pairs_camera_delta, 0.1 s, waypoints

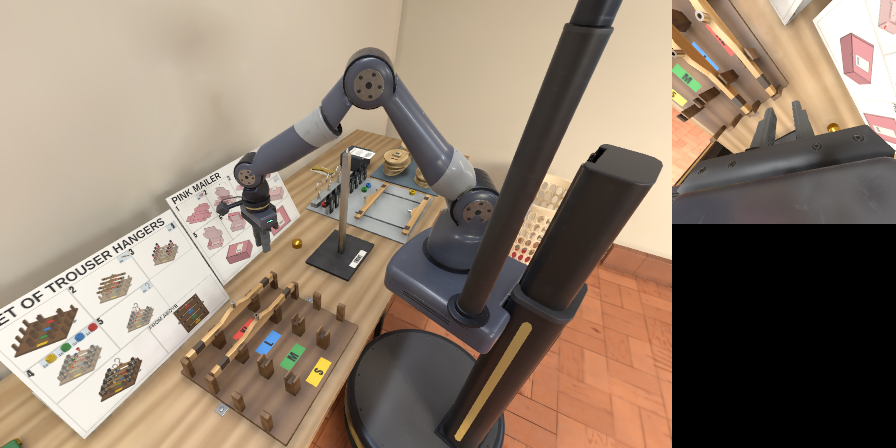R -201 57 921, -1 82 57, -66 -43 62, 25. Base. Camera 776, 4 -80 -60

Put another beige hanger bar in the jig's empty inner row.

position x=+15 y=-23 z=+24 rotation rx=+0.4 ry=+3.9 rz=+1.6 | base forward=+0 left=+0 turn_left=+0.0
